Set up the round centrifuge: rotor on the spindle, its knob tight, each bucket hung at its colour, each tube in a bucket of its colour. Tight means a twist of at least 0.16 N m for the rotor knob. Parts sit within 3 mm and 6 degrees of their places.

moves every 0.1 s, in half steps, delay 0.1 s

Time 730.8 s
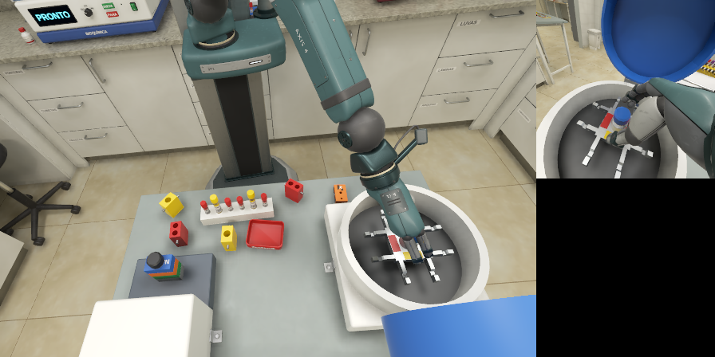C553 R561627305546589502504500400071t515505624i524591625m506590625e493529391

hold
hold
R500498500497494504500
R502496498492484513500
R505496497488476520500
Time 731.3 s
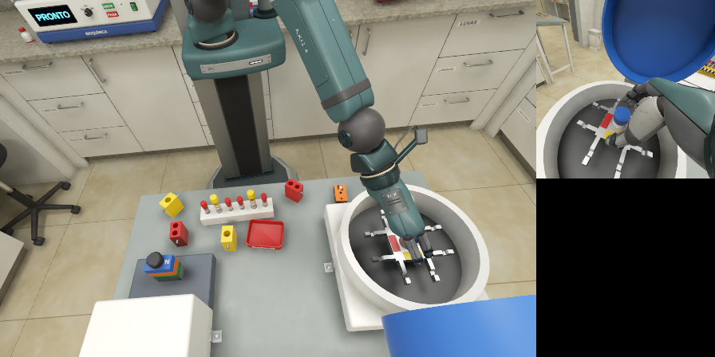C553 R561627305544590502507499400072t515504624i524590626m506590625e494529391

R507496495488472524500
R507496497488470524500
R507496497488470524500
R507496497488470524500
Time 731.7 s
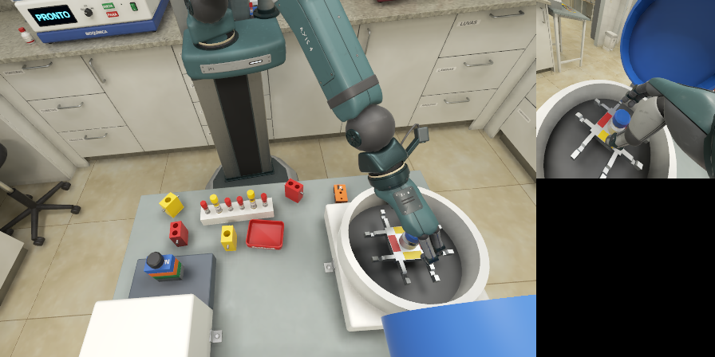C553 R562627304527596500529492405072t515504624i524590626m506590625e495531391

R507496497488468524500
R507494497488470522500
R506494499488474520500
R507498493491480515500
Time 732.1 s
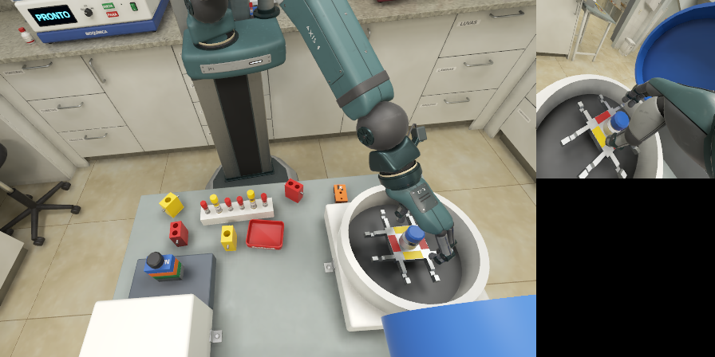C553 R562626303509599495551491415072t515504624i524590626m506590625e496532391

R513500482
R524502482
R538500491500496500500
R542500491
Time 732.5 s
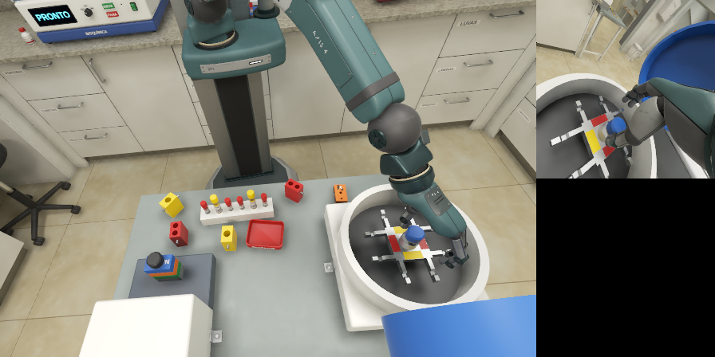C553 R566626300505600493558492419074t515501624i524590626m506590625e498538390

R536500478
R519500463t500506501
R497500459498504500500t497507501
R476500465498506498500t494508501
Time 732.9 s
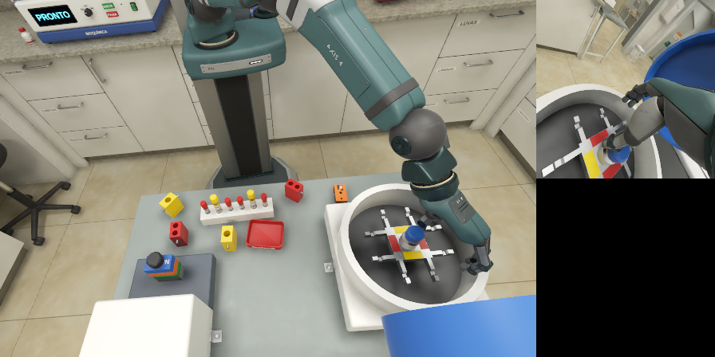C553 R572626295505600493559492419074t522501624i524590626m506590625e500547387

R461502479500506500500t490504500
R459504501500504500500t488498499
R465504524t490492499
R483502540500498500500t495489499
